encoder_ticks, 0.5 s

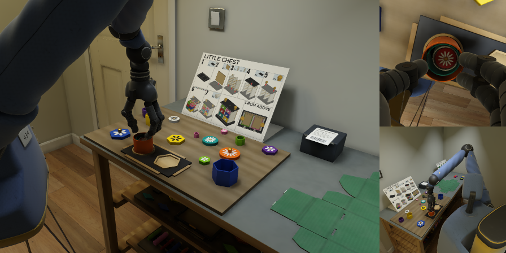R joints 138 16 -113 131 -52 29 -106, 490 37 99, 0 1 -100, 67 -75 -1, 40, tips 0 -31 176, 15 31 178, -15 31 178. Torso joints 429. Base. Camera 300 -876 545, 33 84 -42, 93 -36 2
3620,2231,757,3542,1455,2377,840,40,0,-31,176,15,31,178,-15,31,178,429,0,0,2048

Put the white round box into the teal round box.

3619,2244,744,3536,1450,2376,804,40,0,-32,176,15,31,178,-15,31,178,429,0,0,2048
